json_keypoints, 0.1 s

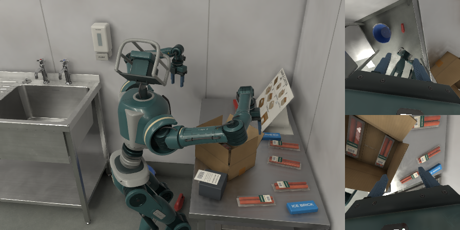R 486 -232 257, 11 -16 -98, 81 -56 18, 83. L 345 352 292, -2 1 -100, 48 -88 -2, 59. Base. Camera -347 -1353 1174, 31 80 -52, 93 -37 -2
{"right": {"points": [473.1, -212.9, 374.8, 444.4, -203.4, 247.8, 527.2, -261.4, 266.3]}, "left": {"points": [347.8, 351.1, 411.9, 363.7, 317.3, 291.2, 325.8, 386.8, 292.7]}, "base": [0.0, 0.0, 0.000]}

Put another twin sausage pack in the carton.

{"right": {"points": [507.0, -259.5, 371.8, 473.2, -266.6, 246.0, 573.0, -285.3, 262.2]}, "left": {"points": [347.8, 351.3, 411.8, 363.7, 317.5, 291.1, 325.7, 387.0, 292.6]}, "base": [0.0, 0.1, 0.000]}
